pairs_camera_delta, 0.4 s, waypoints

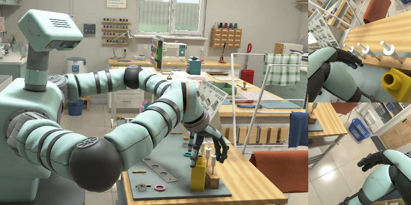R 136 150 917, -4 97 23, 87 -8 49, 74, tips 12 -4 105, 20 83 105, 5 82 105. L 147 157 1309, -5 97 24, -43 20 -88, 74, tips 13 4 104, 20 -83 105, 5 -83 105. Base. Camera 631, 5 -97 -24

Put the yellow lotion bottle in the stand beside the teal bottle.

R: position x=+0 y=+0 z=+0 grip=-1 thumb thumb_x=+0 thumb_y=+0 thumb_z=+0 index index_x=+0 index_y=-1 index_z=+0 middle middle_x=+0 middle_y=+0 middle_z=+0 | L: position x=+18 y=+28 z=-21 rotation rx=+0.6 ry=-13.3 rz=-3.9 grip=-1 thumb thumb_x=+0 thumb_y=+0 thumb_z=+0 index index_x=+0 index_y=+1 index_z=+0 middle middle_x=+0 middle_y=+0 middle_z=+0
